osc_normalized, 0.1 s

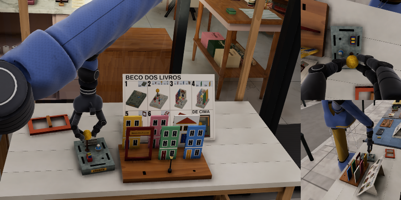R 592 -465 114, -1 0 -100, -9 100 1, 26, tips 0 -23 176, 15 25 178, -15 25 178. Base. Camera -678 -368 993, 84 -23 -49, -21 -97 8

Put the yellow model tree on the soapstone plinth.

[-0.002, 0.004, 0.008, 0.000, 0.000, 0.000, 0.86, 0.000, 0.000, 0.000, 0.000, 0.000, 0.000, 0.000, 0.000, 0.000, 0.000, 0.000, 0.000]
